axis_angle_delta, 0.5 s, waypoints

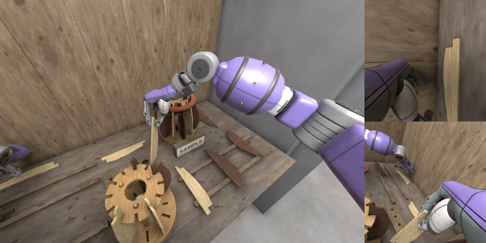R 487 68 272, -13 20 -97, 40 91 13, 1, tips 15 38 125, 24 54 125, 6 55 125, -10 43 56. L 479 655 69, -15 67 -73, -98 -3 17, 33, tips 16 -13 109, 15 -80 110, 6 -43 74, -10 -40 66. Base. Camera 148 -4 557, 77 -4 -64, -5 -100 0

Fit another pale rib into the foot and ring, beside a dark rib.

right position: -6.2 1.0 -2.5; rotation: -0.30 -0.45 0.84 7.6; gripper: 0.0; thumb: 0.1 1.5 -0.5; index: -0.2 -0.6 -0.2; middle: 0.0 -0.6 -0.3; ring: 0.0 0.0 0.0
left position: 0.0 0.0 0.0; rotation: -0.34 -0.94 0.06 0.1; gripper: 3.4; thumb: 0.0 0.0 0.0; index: 0.1 0.0 0.0; middle: 0.0 0.0 0.0; ring: 0.0 0.0 0.0
